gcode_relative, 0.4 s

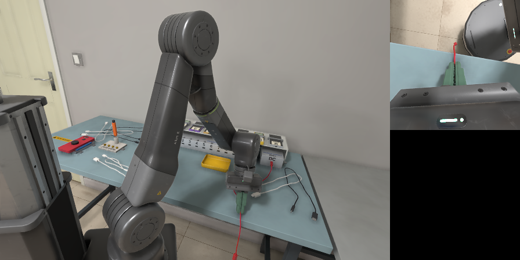R 387 90 18, -6 -29 -95, -98 22 0, 2. Base. Camera 144 -355 505, 15 91 -40, 99 -14 5

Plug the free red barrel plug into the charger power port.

G91 G1 X1.4 Y0.8 Z4.5 A0.6 B-0.3 C0.5 S0.0
